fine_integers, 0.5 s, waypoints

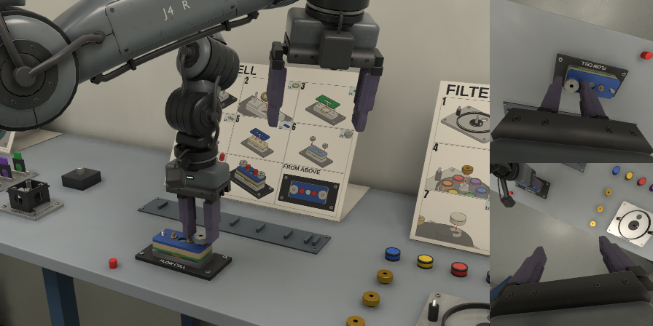R 398 -149 321, -6 21 -98, 97 -22 -10, 94. L 297 89 66, 0 0 -100, -72 69 0, 34. Base. Camera 124 -771 521, 26 90 -36, 96 -29 -3
39786,-14909,32140,-23084,-18205,-1258,9400,29672,8896,6564,12365,-28857,67,3371,0,0,0

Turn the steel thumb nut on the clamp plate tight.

39758,-14891,32138,-23079,-18200,-1260,9400,29641,8822,6582,23784,-20528,42,3272,20,-9,-2
